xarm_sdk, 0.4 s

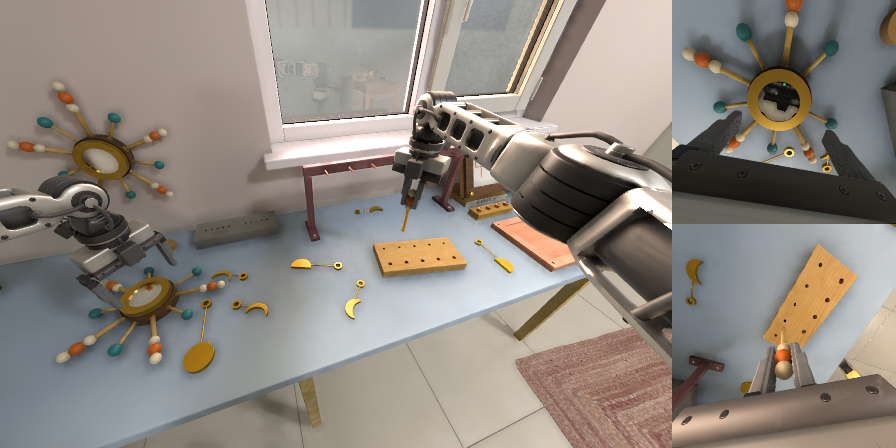R 612 -135 178, -6 4 -100, -55 -83 0, 20. L 389 445 88, -1 -1 -100, 95 -30 -1, 110. Base. Camera 125 8 487, 78 7 -63, 9 -100 0
right.set_servo_cartesian([612.2, -135.1, 178.0, 180.0, 4.2, -33.5])
right.set_gripper_position(152)
left.set_servo_cartesian([388.5, 444.9, 88.4, -179.6, 0.5, 72.4])
left.set_gripper_position(846)
base.move(0.0, 0.0, 0.0)

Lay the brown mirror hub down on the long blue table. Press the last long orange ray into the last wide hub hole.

right.set_servo_cartesian([612.2, -135.2, 177.9, 179.9, 4.2, -33.5])
right.set_gripper_position(0)
left.set_servo_cartesian([381.5, 468.0, 88.2, -179.5, 0.6, 76.8])
left.set_gripper_position(850)
base.move(0.1, 0.0, 0.0)
